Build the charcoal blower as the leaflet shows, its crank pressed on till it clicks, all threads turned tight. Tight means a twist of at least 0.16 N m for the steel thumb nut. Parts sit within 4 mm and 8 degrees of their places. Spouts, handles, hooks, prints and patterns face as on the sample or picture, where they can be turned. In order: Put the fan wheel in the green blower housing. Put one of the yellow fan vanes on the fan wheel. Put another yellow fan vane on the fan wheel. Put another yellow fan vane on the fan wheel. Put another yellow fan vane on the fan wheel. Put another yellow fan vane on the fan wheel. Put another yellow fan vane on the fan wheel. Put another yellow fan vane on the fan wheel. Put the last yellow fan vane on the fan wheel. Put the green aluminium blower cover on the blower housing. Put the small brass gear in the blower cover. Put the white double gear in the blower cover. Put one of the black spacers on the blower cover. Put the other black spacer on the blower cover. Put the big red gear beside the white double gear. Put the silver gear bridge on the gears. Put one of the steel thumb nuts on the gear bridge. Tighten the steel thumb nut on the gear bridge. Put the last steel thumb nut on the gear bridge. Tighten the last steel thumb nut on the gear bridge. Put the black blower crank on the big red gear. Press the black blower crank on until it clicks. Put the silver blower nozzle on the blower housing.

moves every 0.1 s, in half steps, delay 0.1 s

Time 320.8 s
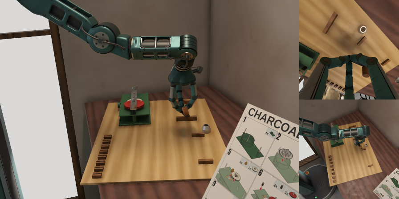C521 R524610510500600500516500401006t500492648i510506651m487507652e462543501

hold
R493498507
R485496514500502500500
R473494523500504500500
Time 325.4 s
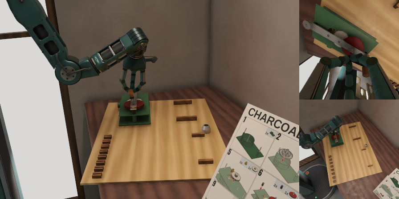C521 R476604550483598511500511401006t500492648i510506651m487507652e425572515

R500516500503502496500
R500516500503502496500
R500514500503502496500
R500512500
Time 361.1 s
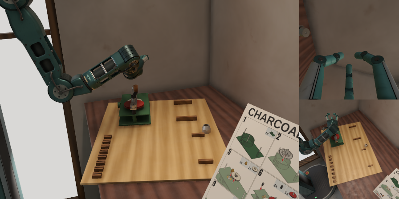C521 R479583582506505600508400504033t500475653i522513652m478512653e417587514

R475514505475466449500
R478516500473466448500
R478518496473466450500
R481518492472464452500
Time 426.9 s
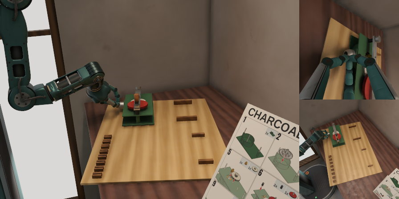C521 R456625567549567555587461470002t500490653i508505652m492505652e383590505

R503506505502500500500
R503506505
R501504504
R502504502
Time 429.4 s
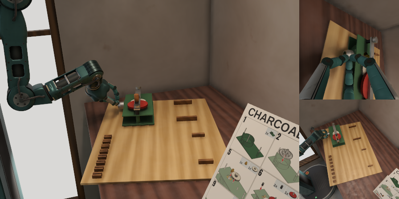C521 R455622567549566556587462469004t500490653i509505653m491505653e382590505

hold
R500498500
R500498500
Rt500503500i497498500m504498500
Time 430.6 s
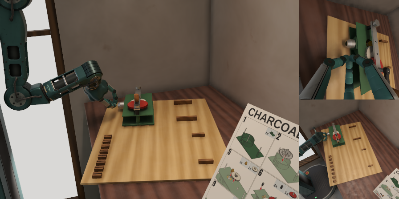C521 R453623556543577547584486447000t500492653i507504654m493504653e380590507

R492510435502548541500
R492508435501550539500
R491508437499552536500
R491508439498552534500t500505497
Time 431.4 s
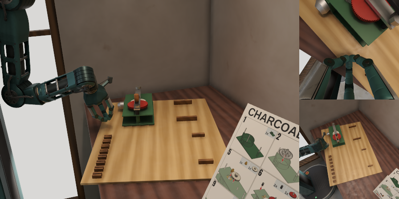C521 R450627530524594523529516406000t500492653i506504654m493504653e377589512

R494508446491556527500t500504498
R493508448489556524500
R493508452488554520500
R494506456488550518500
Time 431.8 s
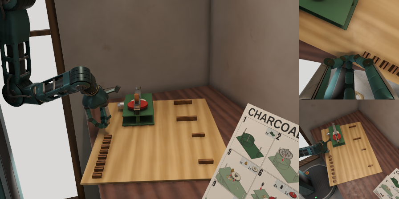C521 R447629517510599509480511403000t500492653i507504653m493504653e377589514

R495504462491540515500
R497504471492532511500
R498504479493522507500i494497497
R498502487495514505500
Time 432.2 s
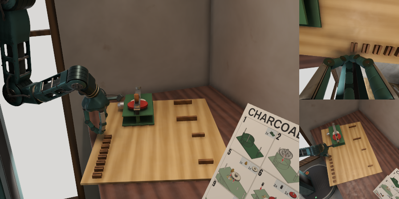C521 R446630510501600502453502412000t500492653i507504653m493504653e377589515

hold
hold
R500500500
Rm506496497
hold
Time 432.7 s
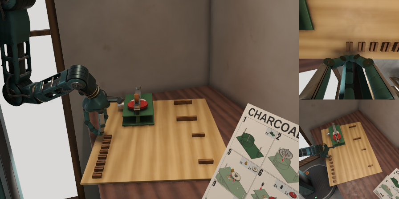C521 R446630509500600500450500413000t500492653i507504653m493504653e377589515

R500502500
R500506500
R500512498
R500516498
R502516498
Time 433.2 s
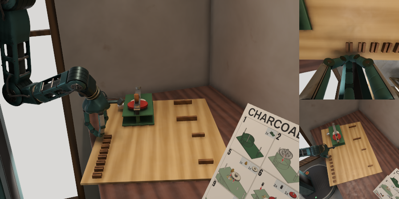C521 R446632508500600500450500413000t500492653i507504653m493504654e377589515

R506514499i495497497
R512510500t500504498
R516506503
R522504504i495497497
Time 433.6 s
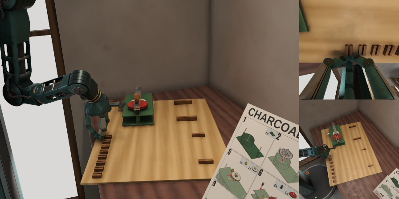C521 R447634508499600500450499414000t500492653i506504653m493504653e378589514

R531504506t500516490i480489485m520488485
R543504508t500527481i467481470m533481469
R553504510501500496500t500533474i461478459m539477458
R553502512t500532475
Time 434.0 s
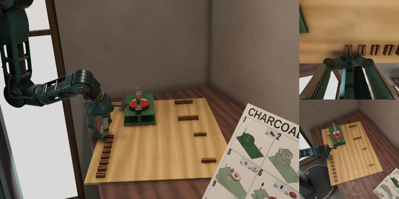C521 R451634509499600500449499414000t500494652i505503652m495503652e382590512

R550502513
R548502515m538478460
R546502515t500532476i461478460m539478460
R548502515
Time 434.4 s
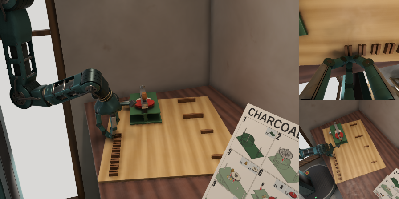C521 R457634510499600500449499414000t500494651i505503652m495503652e387591510

R550502513
R550502515
R550502513
R548502515
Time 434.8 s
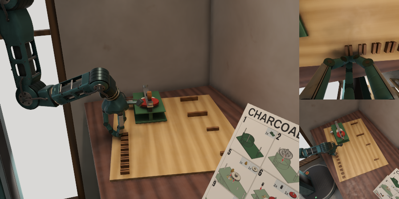C521 R463634512499600500449499414000t500495651i505503652m495503652e392591509

R548502513
R544502512
R543502512
R534502512
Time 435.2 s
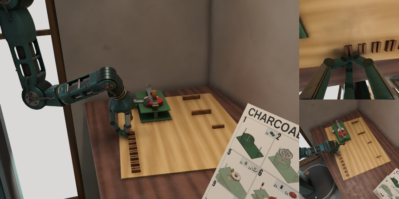C521 R470634513499600500449499414000t500495651i505503652m495503652e399591508

R527502509
R519502508
R513502508
R507502507
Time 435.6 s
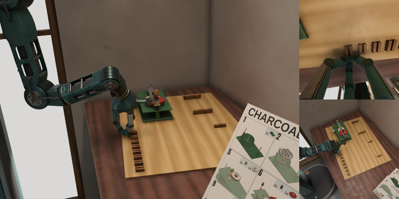C521 R471634514499600500449500414000t500495651i505503652m495503652e399591508

R501504506
R497504504
R495502503
R496502501
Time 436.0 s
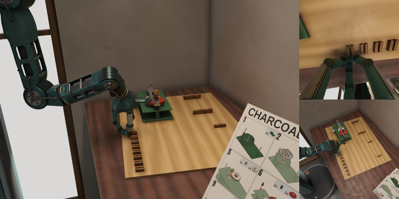C521 R471634515500600500449500414000t500494652i505503652m495503652e398591508

hold
hold
hold
R498492500i462478460
R498482500t500520485i473484475m527484475
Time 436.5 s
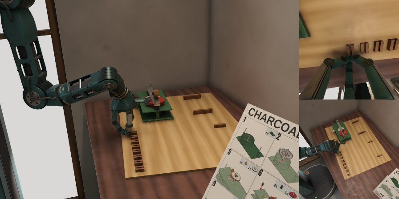C521 R470634515500600500450500414000t500494652i505503652m495503652e397591508

R500464500t500495497i499499494m501499494
R500448500t500477501i519511500m481511500
R502434500t500477501i522513501m478512501
R500426500t500481502i519511503
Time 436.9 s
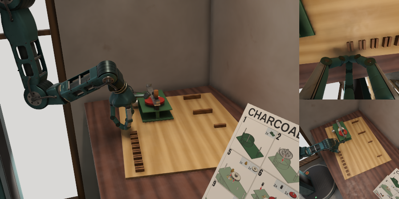C521 R470626515500600500450500414016t500481651i513507650m487508651e400591508

R500430500
R500440500t500498500m497502500
R500456500i501500500
R500472500
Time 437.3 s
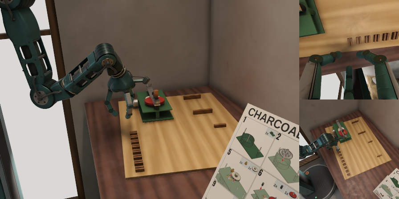C521 R470612515501600500449500414045t500469652i527516652m473516652e406590507

hold
R500496500
hold
hold
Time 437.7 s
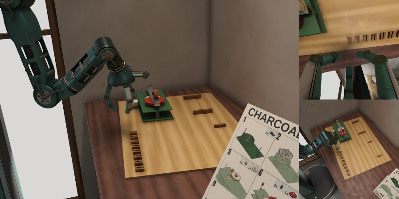C521 R470610515500600500449500414045t500469652i527516652m473516652e407590507

hold
hold
hold
hold
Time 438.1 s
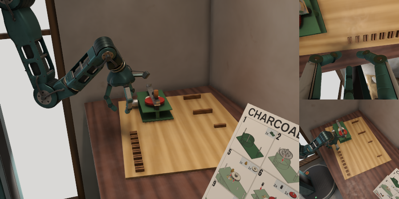C521 R470610515500600500450500414045t500469652i527516652m473516652e407590507

hold
hold
hold
hold
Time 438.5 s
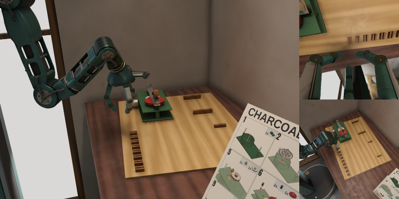C521 R470610515500600500450500414045t500469652i527516652m473516652e407590507

done
